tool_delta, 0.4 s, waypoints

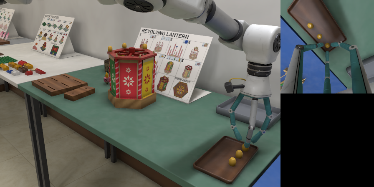R 318 408 684, 0 100 0, 33 0 94, 31, tips 0 -22 200, 19 11 200, -18 11 200. Base. Camera 448, 0 36 93, 100 -1 0

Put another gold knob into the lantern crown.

R501501520500500500496t500501500i499499500m501499500 B500499500
